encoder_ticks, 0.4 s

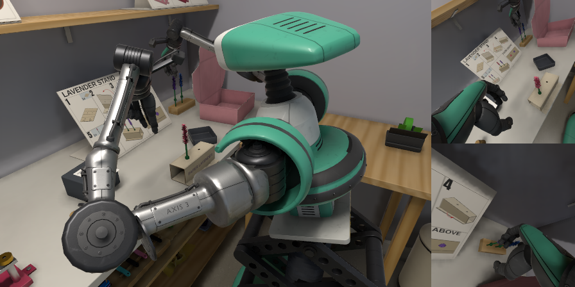R joints 115 47 -71 68 53 -96 38, 673 -407 229, -11 -14 -98, 86 -51 -3, 35, tips 15 21 124, 24 72 125, 6 72 125, -10 40 66, -21 39 59. L joints 100 60 -43 128 99 -89 39, 416 120 247, -11 -13 -99, -83 55 2, 35, tips 15 -22 125, 24 -72 125, 6 -72 125, -9 -40 66, -21 -39 59. Torso joints 126. Base. Camera -8 655 556, 36 -80 -49, -92 -40 -2
3359,2585,1239,2819,2647,951,2483,35,15,21,124,24,72,125,6,72,125,-10,40,66,-21,39,59,3184,2734,1555,3504,3171,1030,2489,35,15,-22,125,24,-72,125,6,-72,125,-9,-40,66,-21,-39,59,126,0,0,2048

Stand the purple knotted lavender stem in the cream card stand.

3401,2487,1206,2533,2634,1074,2347,36,15,21,124,23,72,125,6,72,125,-10,40,67,-21,39,59,3169,2864,1602,3515,3184,1012,2446,35,15,-22,125,24,-71,125,6,-72,125,-10,-40,65,-21,-39,60,123,0,0,2048
